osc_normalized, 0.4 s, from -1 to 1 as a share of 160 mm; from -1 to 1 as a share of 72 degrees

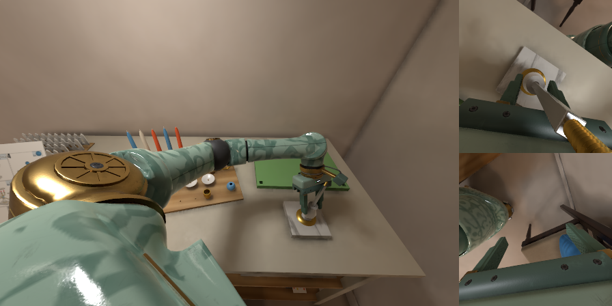R 304 -399 771, 0 0 -100, 58 -82 0, 110. L 520 120 888, -16 -40 -90, -94 35 1, 47. Base. Head 50 41. Camera 118 65 1389, 48 58 -66, 77 -64 0

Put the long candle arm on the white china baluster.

[0.000, 0.000, 0.000, 0.000, 0.000, 0.000, -1.00, -0.012, 0.069, 0.173, 0.000, 0.000, -0.021, 0.14, 0.000, 0.000, 0.000, 0.000, 0.000]
